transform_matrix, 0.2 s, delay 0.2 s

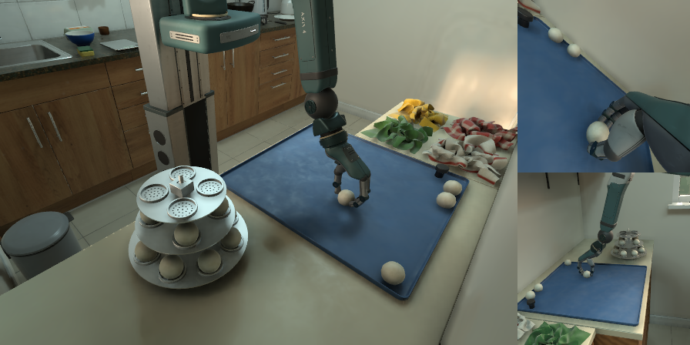R 614 -172 29, 0 0 -100, 95 -32 0, 36, tips 15 21 125, 21 73 125, 4 71 126. Base. Camera 701 -770 494, -40 70 -59, 85 52 3
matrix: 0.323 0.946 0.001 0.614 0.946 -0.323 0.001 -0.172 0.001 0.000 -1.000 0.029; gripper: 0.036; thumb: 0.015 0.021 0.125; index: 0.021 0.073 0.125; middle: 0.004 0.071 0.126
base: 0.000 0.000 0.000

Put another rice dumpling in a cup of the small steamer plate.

matrix: 0.323 0.946 0.001 0.612 0.946 -0.323 0.001 -0.174 0.001 0.000 -1.000 0.045; gripper: 0.020; thumb: 0.015 0.026 0.124; index: 0.021 0.070 0.125; middle: 0.005 0.070 0.125
